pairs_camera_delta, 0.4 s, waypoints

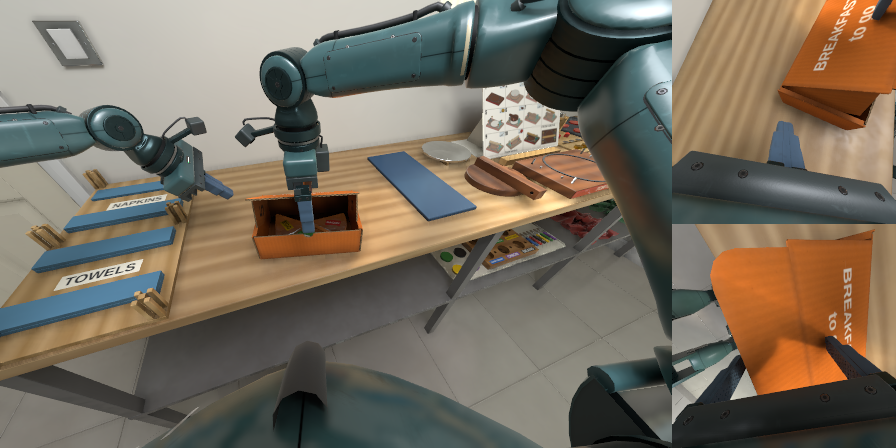R -55 -36 433, 2 74 68, -11 -67 73, 110. L -252 -72 515, 42 34 84, 35 79 -50, 0. Base. Camera 416, 0 -74 -67

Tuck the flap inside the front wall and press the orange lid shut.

R: position x=+0 y=+14 z=+3 rotation rx=+0.0 ry=+0.3 rz=+0.6 | L: position x=+27 y=-36 z=+64 rotation rx=-1.3 ry=+10.2 rz=+10.3 grip=+1 | base forward=+0 left=+0 turn_left=+0.0
